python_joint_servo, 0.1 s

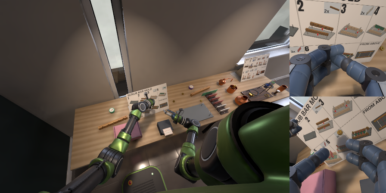R joints 48 -2 74 95 -97 30, 503 -347 236, 87 31 -39, -1 -77 -64, 24, tips 0 -21 145, 12 20 147, -12 20 147. L joints -39 23 66 43 -35 83, 625 -233 278, 64 -25 -72, -16 -97 19, 0, tips 0 -2 141, 12 0 143, -12 2 143. Torso joints 837. Base. Camera 105 -26 1056, 59 -19 -79, -31 -95 0
right.servo_j([0.833, -0.038, 1.288, 1.652, -1.694, 0.528])
right.gripper.move(0.024)
right.move_thumb(0.000, -0.021, 0.145)
right.move_index(0.012, 0.020, 0.147)
right.move_middle(-0.012, 0.020, 0.147)
left.servo_j([-0.674, 0.408, 1.150, 0.750, -0.612, 1.457])
left.gripper.move(0.000)
left.move_thumb(0.000, -0.002, 0.141)
left.move_index(0.012, 0.000, 0.143)
left.move_middle(-0.012, 0.002, 0.143)
torso.move(0.837)
base.move(0.000, 0.000, 0.000)

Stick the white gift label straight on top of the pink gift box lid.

right.servo_j([0.840, -0.039, 1.282, 1.673, -1.682, 0.526])
right.move_thumb(0.000, -0.022, 0.145)
right.move_index(0.012, 0.020, 0.146)
left.servo_j([-0.693, 0.531, 1.014, 0.735, -0.612, 1.545])
left.move_thumb(0.000, -0.023, 0.126)
left.move_index(0.012, 0.019, 0.132)
left.move_middle(-0.012, 0.021, 0.131)
